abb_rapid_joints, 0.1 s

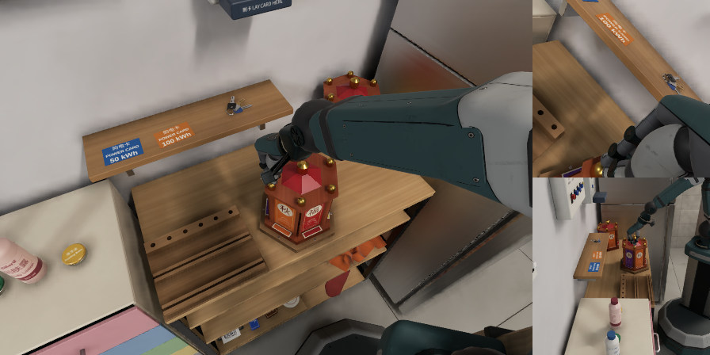R joints 47 4 123 21 0, 390 -326 216, -6 6 -100, 69 -72 -8, 0, tips 15 41 125, 24 48 125, 7 48 125. Torso joints 576. Base. Camera 317 54 730, 13 -58 -80, -98 -20 -1
MoveAbsJ [46.5,4.0,122.7,21.1,-0.1], vmax, fine, tool0;
g_MoveTo 0.0;
Set_thumb [15.3,41.4,124.9];
Set_index [23.9,48.1,125.0];
Set_middle [6.6,48.5,124.9];
Set_torso [575.6];
Set_base [0.0,0.0,0.0];

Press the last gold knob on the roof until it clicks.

MoveAbsJ [46.6,3.8,122.4,21.8,-0.1], vmax, fine, tool0;
Set_thumb [15.3,43.4,123.9];
Set_index [24.2,50.3,125.0];
Set_middle [6.6,49.5,124.9];
Set_base [0.1,0.0,0.0];
